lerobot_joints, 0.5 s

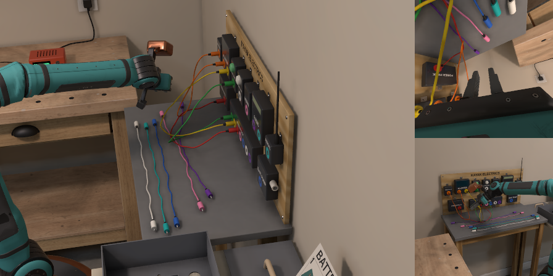R joints -38 -12 115 46 46 -66, 455 456 148, 13 76 -64, -99 17 0, 22. Camera 698 -1391 1088, -4 85 -52, 100 3 -3
{"j1.pos": -38.1, "j2.pos": -12.1, "j3.pos": 115.1, "j4.pos": 46.4, "j5.pos": 45.9, "j6.pos": -66.3, "grip.pos": 20}

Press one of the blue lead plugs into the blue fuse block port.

{"j1.pos": -35.3, "j2.pos": -9.2, "j3.pos": 125.0, "j4.pos": 65.5, "j5.pos": 51.3, "j6.pos": -97.4, "grip.pos": 20}
